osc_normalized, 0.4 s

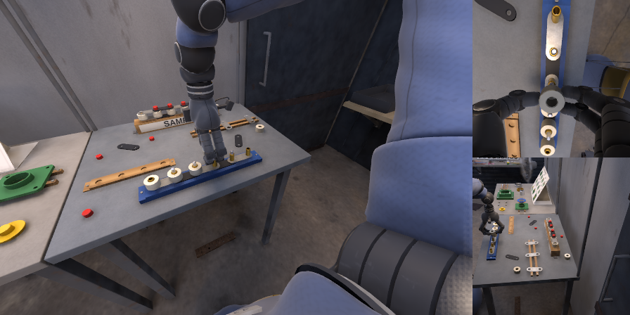R 509 -129 80, 0 1 -100, -100 -1 0, 30, tips 0 -28 158, 15 25 160, -15 24 160. Base. Camera 131 -41 384, 69 -33 -64, -43 -90 0

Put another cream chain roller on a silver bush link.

[0.003, -0.064, -0.150, -0.007, 0.015, 0.001, 0.81, 0.000, 0.000, 0.000, 0.000, 0.000, 0.000, 0.000, 0.000, 0.000, 0.000, 0.000, 0.000]
